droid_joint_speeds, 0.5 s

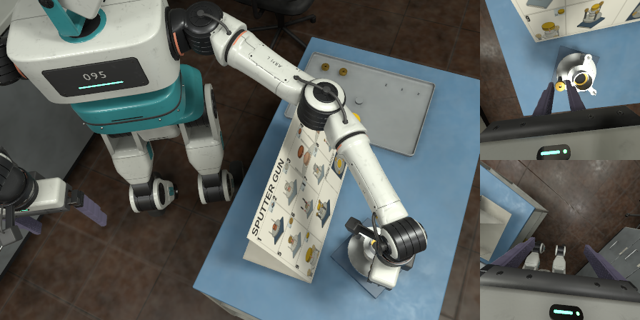R joints 117 24 -93 92 -65 97 -111, 433 -79 358, 0 0 -100, 0 -100 0, 128. L joints 80 48 -76 35 -99 88 -133, 552 554 135, 0 0 -100, -88 48 0, 31. Torso joints 337. Base. Camera 726 337 1127, -44 -6 -89, 9 99 -12

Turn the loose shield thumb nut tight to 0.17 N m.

[0.00, 0.00, 0.00, 0.00, 0.00, 0.00, 0.00, 0.00, -0.02, 0.01, 0.05, 0.02, -0.04, 0.01, 2.18, 0.76, 0.000, 0.000, 0.000, 0.000]
